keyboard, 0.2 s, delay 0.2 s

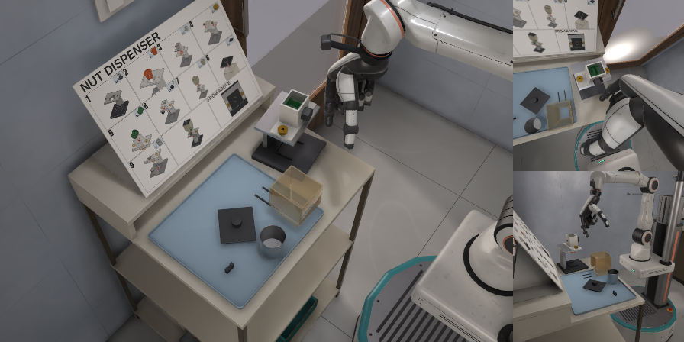R 176 910 781, -7 85 -52, -18 50 85, 81, tips 21 -3 177, 21 136 178, 9 62 105, -14 57 94, -31 55 84. Camera 1138, 0 81 59, 100 0 0

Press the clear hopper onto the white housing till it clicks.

> a10 f3 s10 i1 q3 j6
